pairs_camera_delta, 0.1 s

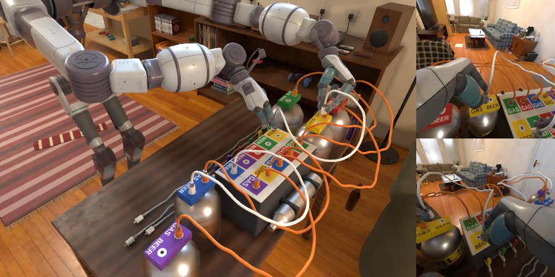R 213 -55 943, 53 70 48, 2 56 -83, 0, tips 21 45 153, 26 74 156, 9 56 77. L 390 -109 926, -39 91 17, -76 -42 50, 0, tips 14 -44 152, 25 -71 156, 9 -56 77. Base. Camera 781, -1 -78 -63

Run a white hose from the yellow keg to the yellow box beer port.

R: position x=-5 y=-1 z=+1 rotation rx=+0.0 ry=-0.2 rz=+0.2 thumb thumb_x=+4 thumb_y=+18 thumb_z=-6 index index_x=+2 index_y=-20 index_z=-7 middle middle_x=+0 middle_y=+1 middle_z=+0 | L: position x=+5 y=-2 z=+4 rotation rx=-0.2 ry=-0.1 rz=+0.9 thumb thumb_x=+9 thumb_y=-20 thumb_z=-6 index index_x=+4 index_y=+22 index_z=-8 middle middle_x=+0 middle_y=-1 middle_z=-1 | base forward=+0 left=+0 turn_left=+0.0
